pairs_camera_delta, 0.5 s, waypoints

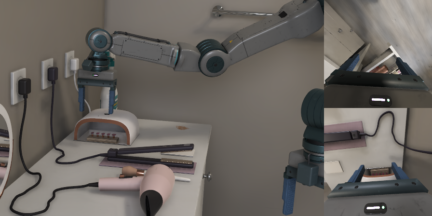R -200 2 1648, -6 98 21, -99 -9 13, 80. L 283 207 1006, -5 98 22, 61 20 -77, 110. Camera 499, 5 -97 -22

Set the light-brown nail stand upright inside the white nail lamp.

R: position x=+0 y=-3 z=-2 rotation rx=+0.0 ry=+0.0 rz=-0.1 | L: position x=+0 y=+0 z=+0 rotation rx=+0.0 ry=+0.0 rz=+0.1
